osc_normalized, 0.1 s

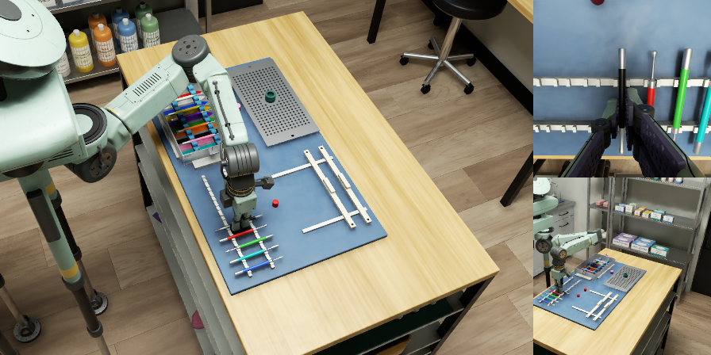R 531 -236 39, 1 0 -100, 0 -100 0, 6. Base. Camera 186 -983 1289, 30 54 -79, 91 -41 6

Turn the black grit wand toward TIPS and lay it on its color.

[0.000, 0.000, 0.022, 0.000, 0.000, 0.000, 1.00, 0.000, 0.000, 0.000]
